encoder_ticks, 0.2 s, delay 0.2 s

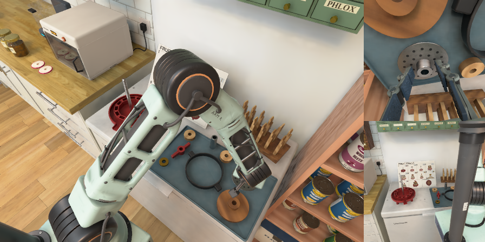R joints 20 41 -24 118 89 30 -118, 479 -271 36, 44 0 -90, 0 100 0, 48. Torso joints 407. Base. Camera 27 -236 815, 55 32 -77, 51 -86 1
2273,2515,1777,3386,3063,2391,706,48,407,0,0,2048

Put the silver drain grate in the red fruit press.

2273,2515,1777,3386,3062,2391,707,0,407,0,0,2048
